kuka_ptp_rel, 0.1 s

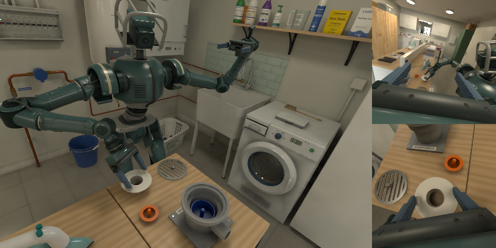R joints 44 80 -54 129 -117 55 28, 435 -275 66, 53 24 -81, 42 -91 0, 90. L joints 70 53 -9 92 -42 85 -26, 389 249 499, 6 -100 -7, -100 -6 -1, 110. Torso joints 419. Base. Camera 905 -549 595, -59 65 -48, 69 72 11

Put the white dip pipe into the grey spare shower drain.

R: PTP_REL {A1 -0.03, A2 -0.02, A3 -0.02, A4 0.00, A5 -0.06, A6 -0.04, A7 0.01}
R: GRIP(78.7)
